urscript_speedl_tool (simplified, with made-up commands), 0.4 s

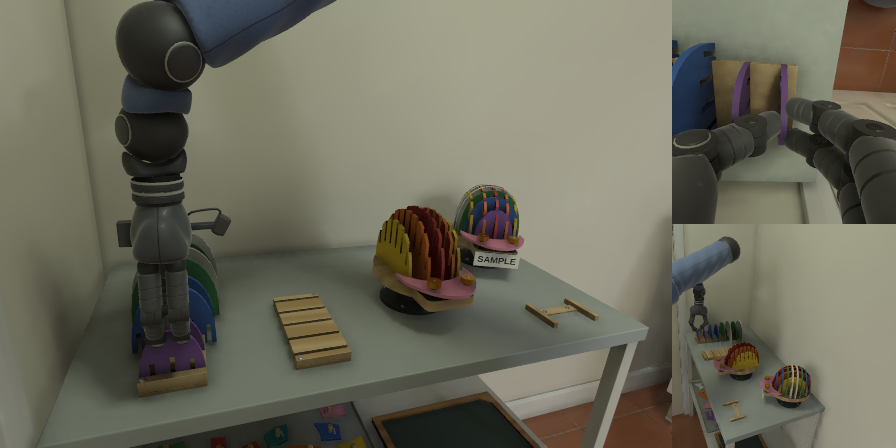R -211 322 481, 1 100 -4, 32 -4 -95, 1, tips 0 -12 176, 15 11 178, -15 11 178. Camera 1216, 2 32 95, 100 -5 0

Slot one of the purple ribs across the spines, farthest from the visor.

speedl(in_tool([0.001, 0.003, -0.041, 0.00, 0.00, 0.00]), a=5)
rq_move(254)
set_thumb([0.000, 0.008, -0.005])
set_index([0.000, -0.005, -0.002])
set_middle([0.000, -0.005, -0.003])
